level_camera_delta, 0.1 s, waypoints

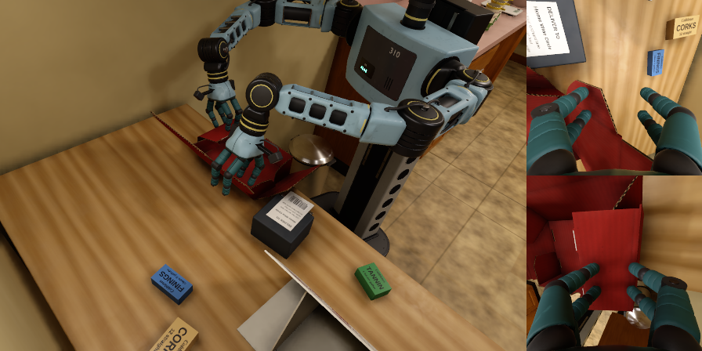R -42 659 892, 22 95 -24, -69 32 65, 38, tips 18 -27 131, 19 27 131, -19 26 130, -19 -27 131. L -2 577 562, -21 95 -22, -65 -31 -69, 68, tips 19 42 131, 19 -42 131, -19 -42 131, -19 43 131. Base. Camera 1541, 8 70 71, 99 -11 0

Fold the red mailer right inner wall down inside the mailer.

R500512500498500500499t500500500i500500500m500523503r500498501 L499502501500500500501t500501500i500500500m500500500 B500500500
